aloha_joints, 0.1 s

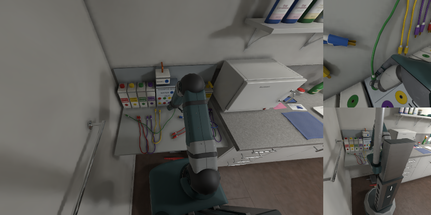R joints 3 49 105 -12 -115, 667 -73 899, 65 -59 -48, 15 72 -68, 3, tips 15 35 124, 15 60 126, 7 46 62. Torso joints 712. Base. Head -10 49. Camera 17 160 1661, 64 -11 -76, -17 -99 0
[0.059, 0.859, 1.837, -0.210, -1.999, 0.03, 0.015, 0.035, 0.124, 0.015, 0.060, 0.126, 0.007, 0.046, 0.062, 0.712, 0.000, 0.000, 0.000, -0.169, 0.861]

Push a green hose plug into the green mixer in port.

[0.060, 0.860, 1.834, -0.208, -2.019, 0.00, 0.015, 0.049, 0.119, 0.019, 0.044, 0.120, 0.007, 0.046, 0.062, 0.712, 0.000, 0.000, 0.000, -0.171, 0.861]
